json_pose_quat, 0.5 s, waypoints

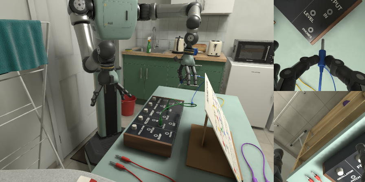R 570 -234 952, 0 -1 -100, 0 100 -1, 126, tips 0 -76 145, 23 103 129, 0 74 147, -23 103 129. L 572 231 988, 2 -13 -99, -99 11 -4, 7, tips 0 18 145, 23 -77 145, 0 -6 146, -23 -80 144. Base. Camera 1259 -475 1281, -81 46 -36, 49 87 1
{"right": {"position": [0.570, -0.234, 0.952], "rotation": [0.002, -0.001, -1.000, 0.004], "gripper": 0.126, "thumb": [0.000, -0.076, 0.145], "index": [0.023, 0.103, 0.129], "middle": [0.000, 0.074, 0.147], "ring": [-0.023, 0.103, 0.129]}, "left": {"position": [0.572, 0.231, 0.988], "rotation": [0.035, 0.663, -0.746, 0.056], "gripper": 0.007, "thumb": [0.000, 0.018, 0.145], "index": [0.023, -0.077, 0.145], "middle": [0.000, -0.006, 0.146], "ring": [-0.023, -0.080, 0.144]}, "base": [0.000, 0.000, 0.000]}

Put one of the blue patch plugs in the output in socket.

{"right": {"position": [0.570, -0.235, 0.952], "thumb": [0.000, -0.075, 0.145], "index": [0.023, 0.102, 0.130], "ring": [-0.023, 0.102, 0.130]}, "left": {"position": [0.550, 0.158, 1.008], "rotation": [-0.163, 0.544, -0.817, -0.102], "gripper": 0.000, "thumb": [0.000, 0.005, 0.140], "middle": [0.000, 0.011, 0.137], "ring": [-0.023, -0.078, 0.145]}}
